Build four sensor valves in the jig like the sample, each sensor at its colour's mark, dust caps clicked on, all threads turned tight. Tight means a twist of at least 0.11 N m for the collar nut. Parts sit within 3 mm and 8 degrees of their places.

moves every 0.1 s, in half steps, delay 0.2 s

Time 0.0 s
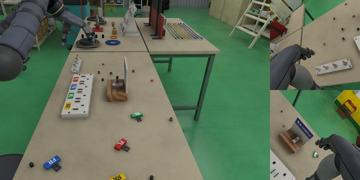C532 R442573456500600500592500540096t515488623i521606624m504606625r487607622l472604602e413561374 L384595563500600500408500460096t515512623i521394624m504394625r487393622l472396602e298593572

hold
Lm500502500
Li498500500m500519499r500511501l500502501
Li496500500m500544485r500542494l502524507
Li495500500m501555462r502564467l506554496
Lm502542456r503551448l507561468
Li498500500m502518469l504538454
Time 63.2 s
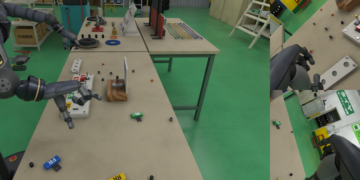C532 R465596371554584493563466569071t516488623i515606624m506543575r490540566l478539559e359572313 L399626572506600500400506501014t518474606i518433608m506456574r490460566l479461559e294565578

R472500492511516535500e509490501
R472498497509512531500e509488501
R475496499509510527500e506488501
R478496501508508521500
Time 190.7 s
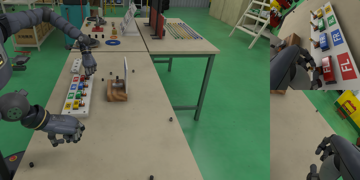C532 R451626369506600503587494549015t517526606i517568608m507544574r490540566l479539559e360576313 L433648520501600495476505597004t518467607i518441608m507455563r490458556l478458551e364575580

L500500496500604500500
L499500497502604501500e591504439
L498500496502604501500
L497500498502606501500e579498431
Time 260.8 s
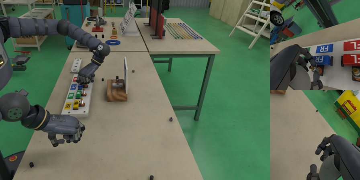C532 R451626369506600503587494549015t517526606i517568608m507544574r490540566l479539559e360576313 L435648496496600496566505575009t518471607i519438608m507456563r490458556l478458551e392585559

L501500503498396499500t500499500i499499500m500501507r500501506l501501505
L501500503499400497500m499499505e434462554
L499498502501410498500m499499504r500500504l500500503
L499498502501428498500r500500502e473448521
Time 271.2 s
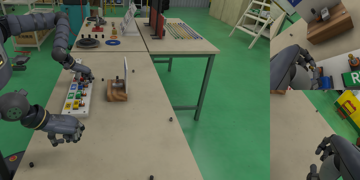C532 R450626369506600503587494549015t517526606i517568608m507544574r490540566l479539559e360576313 L435648498505600502407505464003t519466606i518442608m506455563r490458556l478459551e390575562

L502506501500548500500
L502506501500550500500
L502504501500550500500e471480520
Re500502500 L503504499500544500500
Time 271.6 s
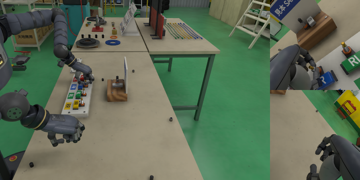C532 R450626369506600503587494549015t517526606i517568608m507544574r490540566l479539559e360576313 L435648498505600500400505497003t519466606i518442608m506455563r490457556l478459551e383571569

L503504499500528500500
L500504500500512500500
hold
hold
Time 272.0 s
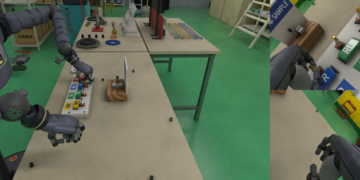C532 R450626369506600503587494549015t517526606i517568608m507544574r490540566l479539559e360576313 L435648498505600499404505526003t521466606i518442609m506455563r490457556l478459551e378568572

Lt499482489i504519487
Lt499493497i501507497
Lt500501500i500499500
Lt500502500i500498500
Lt500504501i499496500
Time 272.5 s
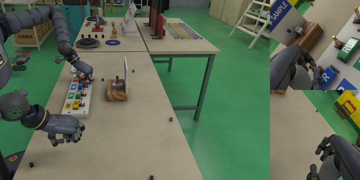C532 R450626369506600503587494549015t517526606i517568608m507544574r490540566l479539559e360576313 L435648498505600499404505528003t521467607i518442609m506455563r490457556l478459551e378567572

Lt500505501i499496500
Lt498505500i499494499m500501505r500502503l500500503
L500500500t497505500i500496499m500502507r500501503l500501503
Lt497504500m500502508r500502506l501502506
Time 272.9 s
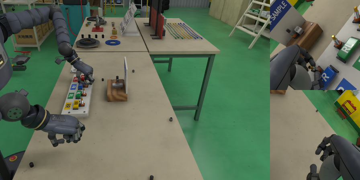C532 R451626369506600503587494549015t517526606i517568608m507544574r490540566l479539559e360576313 L435648498505600499404505528009t521470607i518437609m506455563r490457556l478459551e378568572

Lt497502500m500500506r500501503l500501504
Lm500499504l500500503
Lt498500500r500500502l500500502
hold
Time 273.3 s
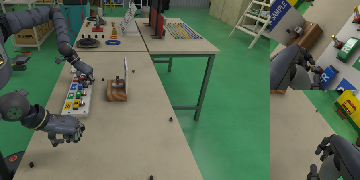C532 R451626369506600503587494549015t517526606i517568608m507544574r490540566l479539559e360576313 L435648498505600499404505528014t517474606i518434608m506457572r490459561l478460557e378568572

Lm500500501r500500502
Lr500500502l501500501
Lt500501500i499499500r500500502
hold
Lt501501500i500499500r500501501
L500492500r500501501
L500480500t501500500
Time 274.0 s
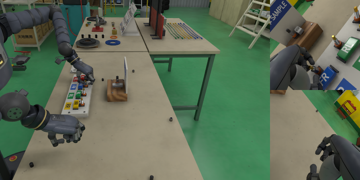C532 R451626369506600503587494549015t517526606i517568608m507544574r490540566l479539559e360576313 L435648498505600499404505528015t516475606i517433608m506456574r490459565l479460559e378568572

L502460501t501499500
L506446506
L529452529500494500500e482460506
L555466555500488500500e487470502
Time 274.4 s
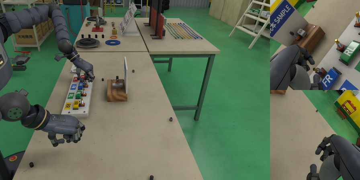C532 R451626369506600503587494549015t517526606i517568608m507544574r490540566l479539559e360576313 L436643498505600499404505528015t517474606i517433608m506456574r490460566l479460559e377565573

L573484573499482502500e492482502
L577494578500478500500e497490501
L576500579500476500500e505496496
L577500578500474500500
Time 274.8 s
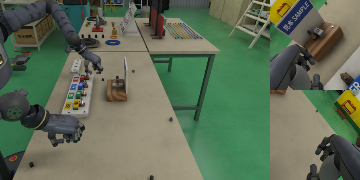C532 R451626369506600503587494549015t517526606i517568608m507544574r490540566l479539559e360576313 L448637510505600499402505518014t517474606i517433608m506456574r490460566l479460559e374559574

L578500576501474498500
L575500576501472498500
L574502578500472500500e529502480
L577502578500472500500
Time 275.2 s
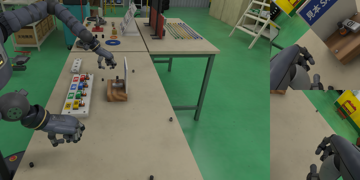C532 R451626369506600503587494549015t517526606i517568608m507544574r490540566l479539559e360576313 L464637527505600500400505499014t517474606i517433608m506456574r490460566l479460559e377559572

L577506578503472499500
L576514575503472499500
L574524574501474498500
L570534573501478498500e548540459
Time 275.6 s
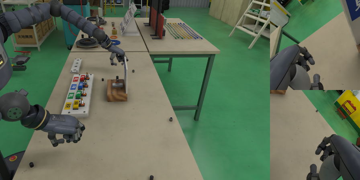C532 R451626369506600502587494549015t517526606i517568608m507544574r490540566l479539559e360577313 L481638543504600501402504478014t517474606i517433608m506456574r490460566l479460559e384561567

L564540565501482498500
L554542554501484498500
L538538537501490498500
L525528525501494498500
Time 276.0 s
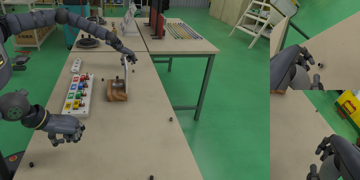C532 R451626369506600502587494549015t517526606i517568608m507544574r490540566l479539559e360577313 L495645558504600501407504464014t517474606i517433608m506456574r490460566l479460559e394569559

L511516513
L502506504
hold
hold
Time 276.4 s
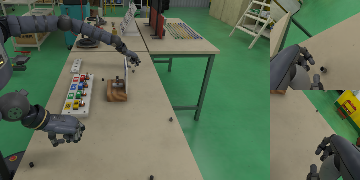C532 R451626369506600502587494549015t517526606i517568608m507544574r490540566l479539559e360577313 L500650562504600502408505460014t517474606i517433608m506456574r490460566l479460559e398578553

L506512494501498498500
L511522490
L509528489501498498500
L506524494
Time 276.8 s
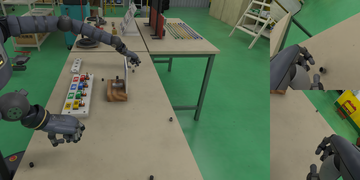C532 R451626369506600502587494549015t517526606i517568608m507544574r490540566l479539559e360577313 L500651562505600502409506459014t517474606i517433608m506456574r490460566l479460559e399578552

L501522498502498501500
L500516500
L500510500500500500500
hold
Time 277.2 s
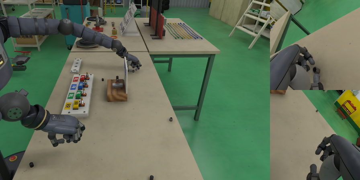C532 R451626369506600502587494549015t517526606i517568608m507544574r490540566l479539559e360577313 L501656561505600503409506458014t517474606i517433608m506456574r490460566l479460559e401582549

hold
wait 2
Lt500496500i500504500
Lt500495500i500505500
Li500505500
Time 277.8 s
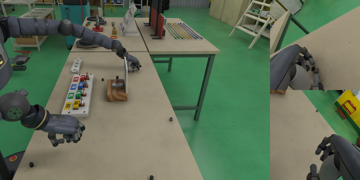C532 R451626369506600503587494549015t517526606i517568608m507544574r490540566l479539559e360577313 L501657561505600503409506458014t517474606i517433608m506456574r490460566l479460559e401583548

Li501505500
Lt500498500i501505500
Li501505500
Lt500497500i500505500
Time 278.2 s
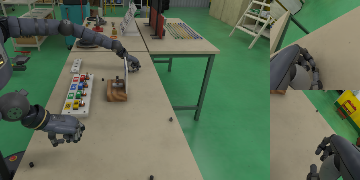C532 R451626369506600503587494549015t517526606i517568608m507544574r490540566l479539559e360577313 L501657561505600503409506458005t517469606i518440608m506456574r490460566l479460559e401583548

Lt500501500i500501499
L500500500t500498499i500502498m500500499r500500499
Lt501496497i501505496m500500497r500500497l500500497
Lt501494497
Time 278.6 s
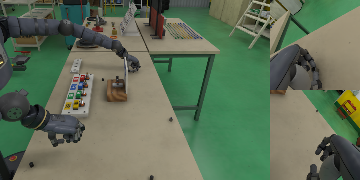C532 R451626369506600503587494549015t517526606i517568608m507544574r490540566l479539559e360577313 L501657561505600503409506458004t517468607i518442608m506456574r490460566l479460559e401583548

L500494500i501507497m500500497r500500497
L500486500t500495497m500500497r500500497l501499498
L498472499m500500497l501499498
L496462495m500500497r500500497l501499498
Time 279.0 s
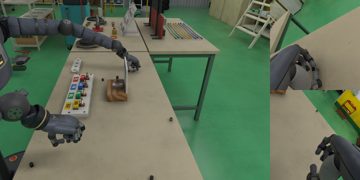C532 R451626369506600503587494549015t517526606i517568608m507544574r490540566l479539559e360577313 L502656561505600503409506458003t518467606i518442608m506456571r490460562l479460556e401583548

L489446487m500500497r500500497l500500498e489450522
L479436473e483436527
L464434455m500500497r500499498l500500498e473428533
L451444435e470432531
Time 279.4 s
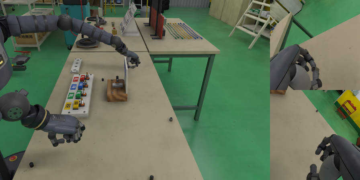C532 R451626369506600503587494549015t517526606i517568608m507544574r490540566l479539559e360576313 L499645558506600503409506458003t518467606i518442608m507456566r490460559l479460553e398573553

L441458424e470440526
L438470417499502502500m500499498r499499499l500499499e474452519
L436484416e481464512
L435492415e488472504
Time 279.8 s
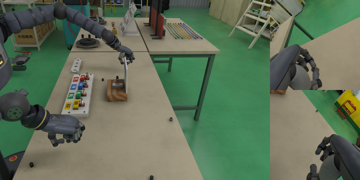C532 R451626369506600503587494549015t517526606i517568608m507544574r490540566l479539559e360576313 L489636545506600503409507458003t518467606i518442608m507456564r490459558l479459552e393562558

L436496414r500499499e493478500
L436500414e500486496
L436502414e506488490
L436502414e510486483
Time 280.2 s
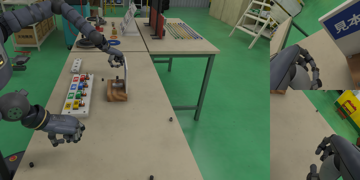C532 R451626369506600503587494549015t517526606i517568608m507544574r490540566l479539559e360577313 L475634527506600503409507459003t518467606i518442608m507455563r490458557l478458551e390556560

L436502414e515490479
L436502414e518488474
L436502414499502502500
L435502415
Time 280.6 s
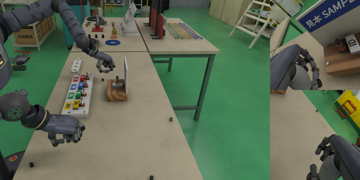C532 R451626369506600502587494549015t517526606i517568608m507544574r490540566l479539559e360577313 L462635509506600503409507459003t518467606i518442608m507455563r490458556l478458551e392553557

L435506415
L436508416e536500445
L441512424e534500444
L449512434
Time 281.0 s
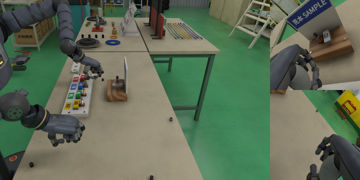C532 R451626369506600502587494549015t517526606i517568608m507544574r490540566l479539559e360576313 L446636488506600503409506460003t518467606i518442608m507455563r490458556l478458551e399552546

L464510452
L477506469e515518479
L488504485e508520491
hold
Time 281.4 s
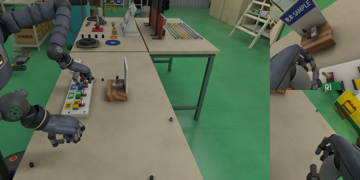C532 R451626369506600503587494549015t517526606i517568608m507544574r490540566l479539559e360576313 L438638478505600503409506460003t518467606i518442608m507455563r490458556l478458551e404554538

hold
hold
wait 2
L500500500e500530516
Le499564528
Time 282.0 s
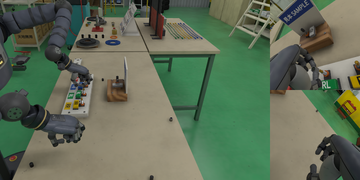C532 R451626369506600503587494549015t517526606i517568608m507544574r490540566l479539559e360576313 L437638477505600503409506460003t518467606i518442608m507455563r490458556l478458551e405556537

Lt499495497r500499499e498580527
Le494582525
Le491582518
Le490580513
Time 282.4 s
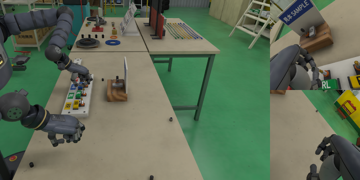C532 R451626369506600503587494549015t517526606i517568608m507544574r490540566l479539559e360576313 L437638476505600503409506460003t518467606i518442608m507455563r490458556l478458551e405566542

Le488578509
Le487572506
hold
hold
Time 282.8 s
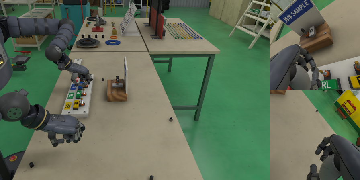C532 R451626369506600503587494549015t517526606i517568608m507544574r490540566l479539559e360576313 L437638476505600503409505460003t517467606i518442608m507455563r490457556l478458551e402583545

L500498500501500498500
L500500500
hold
L500502500
